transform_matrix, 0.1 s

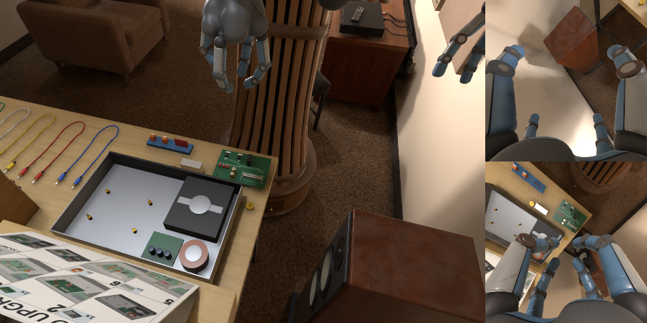R 562 -43 369, 0 0 -100, 23 97 0, 44, tips 0 -32 179, 32 0 179, 0 32 179, -32 0 179. L 503 491 408, 58 -1 -82, -1 -100 1, 195, tips 0 110 179, 110 0 179, 0 -110 179, -110 0 179. Base. Camera 1101 84 753, -61 -12 -78, -20 98 0
right matrix: -0.972 0.233 0.002 0.562 0.233 0.972 -0.003 -0.043 -0.002 -0.003 -1.000 0.369; gripper: 0.044; thumb: 0.000 -0.032 0.179; index: 0.032 0.000 0.179; middle: 0.000 0.032 0.179; ring: -0.032 0.000 0.179
left matrix: 0.818 -0.005 0.575 0.503 -0.001 -1.000 -0.007 0.491 0.575 0.005 -0.818 0.408; gripper: 0.195; thumb: 0.000 0.110 0.179; index: 0.110 0.000 0.179; middle: 0.000 -0.110 0.179; ring: -0.110 0.000 0.179
base: 0.000 0.000 0.000

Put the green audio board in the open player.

right matrix: -0.972 0.233 0.001 0.563 0.233 0.972 -0.003 -0.042 -0.002 -0.003 -1.000 0.368
left matrix: 0.818 -0.005 0.575 0.503 -0.001 -1.000 -0.007 0.492 0.575 0.005 -0.818 0.407
base: -0.001 -0.025 0.025
